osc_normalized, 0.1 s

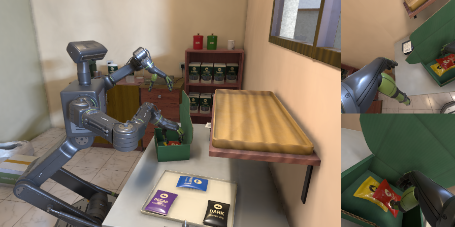R 465 -155 69, 16 2 -99, 99 2 16, 48, tips 15 15 124, 21 78 125, 4 78 126, -12 79 122, -28 81 109. L 415 70 282, 0 0 -100, -100 0 0, 96, tips 15 12 123, 21 -106 124, 4 -106 125, -13 -107 122, -28 -104 102. Base. Camera 325 -1320 636, 10 94 -34, 99 -11 0

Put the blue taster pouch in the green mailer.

[-0.015, -0.039, 0.107, 0.000, 0.001, -0.007, 0.00, 0.000, 0.000, 0.000, 0.000, 0.000, 0.000, 0.000, 0.000, 0.000, 0.000, 0.000, 0.000, 0.000, 0.000, 0.000, 0.000, 0.000, 0.000, 0.000, 0.000, 0.000, -1.00, 0.000, 0.000, 0.000, 0.000, 0.000, 0.000, 0.000, 0.000, 0.000, 0.000, 0.000, 0.000, 0.000, 0.000, 0.000, 0.000, 0.000, 0.000]
